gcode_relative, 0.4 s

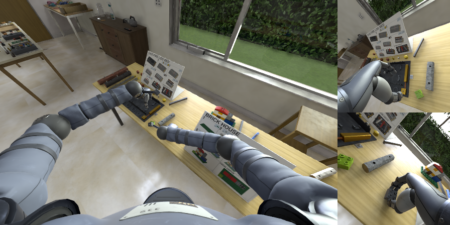R 526 -13 20, 0 0 -100, 86 -52 0, 25, tips 15 27 124, 25 66 125, 7 67 125, -10 40 60, -21 40 55. L 643 132 218, 0 0 -100, -99 11 0, 54, tips 15 -12 124, 24 -81 126, 6 -81 125, -10 -40 66, -21 -39 60. Base. Head 0 52. Camera 126 0 767, 62 0 -78, 0 -100 0

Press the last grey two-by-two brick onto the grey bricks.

T1 G91 G1 X2.3 Y-2.8 Z42.5 A0.0 B0.0 C0.0 S10.0
T1 M100 (ring) 0.1 0.5 -1.2
T1 M100 (little) -0.1 0.5 -1.0
T2 G91 G1 X0.0 Y0.0 Z0.0 A0.0 B0.0 C0.0 S54.4
